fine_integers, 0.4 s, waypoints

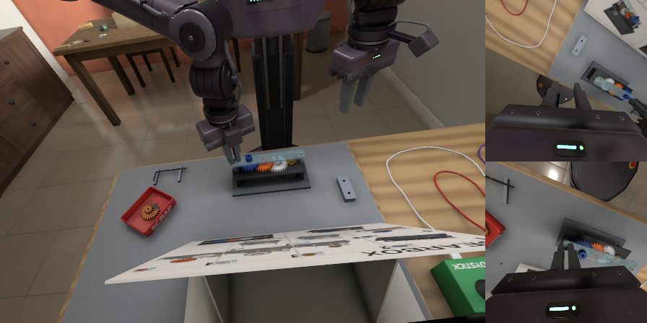R 454 -118 112, 0 0 -100, -49 87 0, 7. L 409 145 206, 0 -1 -100, 49 -87 1, 30. Base. Camera 831 -26 523, -66 -13 -74, -3 99 -14
45382,-11840,11195,7931,-30367,-68,709,40874,14522,20644,30353,7854,0,2996,0,0,0

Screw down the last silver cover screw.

45393,-11845,11229,-5741,-30847,-12,0,40861,14541,20655,30354,7855,-2,2996,-22,18,-2
